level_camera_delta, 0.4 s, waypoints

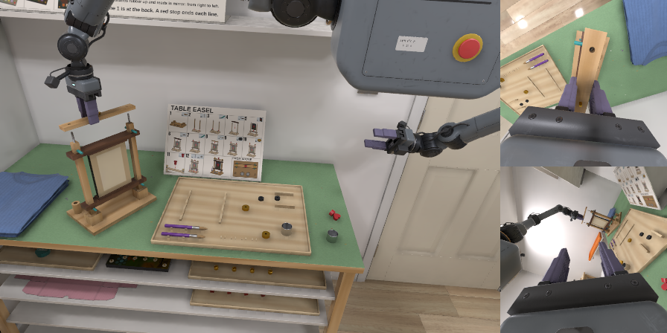R 441 487 1010, -99 -10 -3, -10 86 50, 56. L -457 415 915, 0 100 1, -80 0 60, 27. Base. Camera 1593, 3 52 85, 100 -5 0

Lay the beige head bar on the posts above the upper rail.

R500500500500500500500 L501509500500500500473 B500500500
